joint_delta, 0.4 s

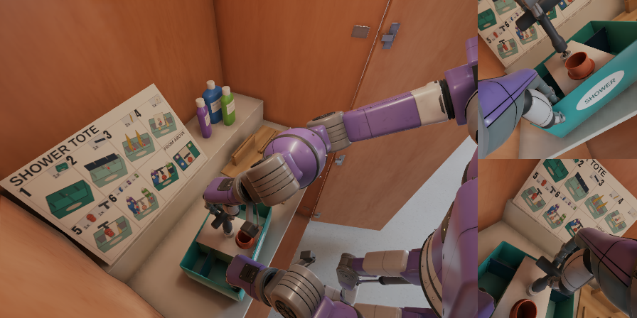R joints 74 -6 -70 95 13 -105 70, 454 154 211, 5 -2 -100, 100 5 5, 14, tips 16 31 124, 22 61 125, 4 59 125, -12 57 122. L joints -2 22 0 134 11 -71 15, 358 224 79, 7 0 -100, -100 1 -7, 0, tips 15 -40 124, 20 -54 125, 4 -52 125, -13 -50 122. Torso joints 483. Base. Camera 257 346 697, 39 -55 -74, -86 -51 -7

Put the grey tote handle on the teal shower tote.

R507506484496512511516486t499518494i499490497m500495498r500497499 L501500500500499499500501t501485495i499508497m500503499r501503498 B500500500
